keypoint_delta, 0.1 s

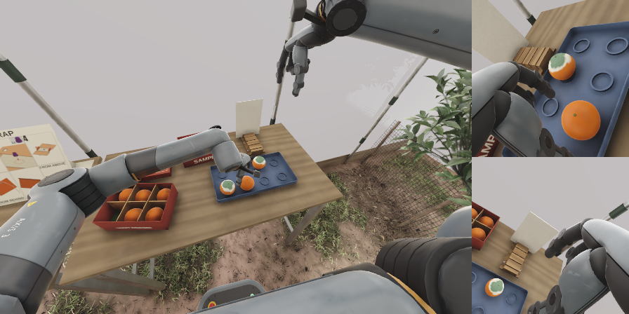R 143 172 433, 0 100 0, -19 0 98, 43, tips 17 6 124, 27 86 125, 6 44 75, -13 40 67. L 27 521 391, 0 100 -2, -33 -2 -94, 51, tips 17 0 124, 28 -91 125, 6 -43 74, -13 -40 67. Base. Head -12 47. Camera 640, 0 73 68, 100 0 0

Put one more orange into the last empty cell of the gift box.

R500500500500500495498501504t500500500i500500500m500500500r500500500 L517506501498501508501499498t500500500i500500500m500500500r500500499 B500500500
